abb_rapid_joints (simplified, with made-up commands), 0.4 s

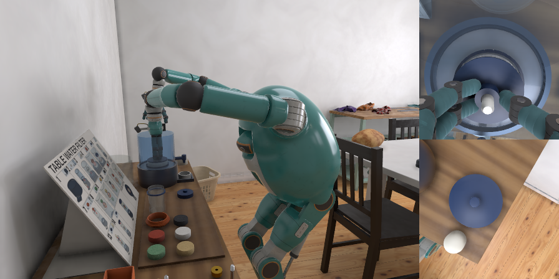R joints 119 92 -74 102 107 -90 97, 518 -324 223, 14 9 -99, 53 -85 0, 126, tips 0 -94 133, 12 93 135, -12 93 134. L joints 129 30 -87 77 -75 84 -12, 519 -57 119, 0 1 -100, 9 -100 -1, 18, tips 0 18 145, 12 -17 147, -12 -18 146. Torso joints 381. Base. Camera 515 1054 438, -19 -95 -23, -98 20 -2
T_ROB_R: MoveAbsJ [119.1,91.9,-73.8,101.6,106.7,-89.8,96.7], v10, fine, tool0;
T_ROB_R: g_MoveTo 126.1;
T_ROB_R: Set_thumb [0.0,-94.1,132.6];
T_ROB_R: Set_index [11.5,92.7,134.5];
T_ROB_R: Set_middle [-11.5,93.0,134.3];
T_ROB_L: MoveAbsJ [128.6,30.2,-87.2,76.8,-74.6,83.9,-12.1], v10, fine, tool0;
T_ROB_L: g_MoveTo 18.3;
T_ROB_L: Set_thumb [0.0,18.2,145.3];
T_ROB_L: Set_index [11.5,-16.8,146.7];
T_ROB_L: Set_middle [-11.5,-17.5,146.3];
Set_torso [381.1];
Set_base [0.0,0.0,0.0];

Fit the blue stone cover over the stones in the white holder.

T_ROB_R: Set_thumb [0.0,-94.3,132.4];
T_ROB_R: Set_index [11.5,93.1,134.3];
T_ROB_R: Set_middle [-11.5,92.5,134.6];
T_ROB_L: g_MoveTo 27.6;
T_ROB_L: Set_thumb [0.0,23.3,145.6];
T_ROB_L: Set_index [11.5,-21.7,146.8];
T_ROB_L: Set_middle [-11.5,-21.0,146.4];
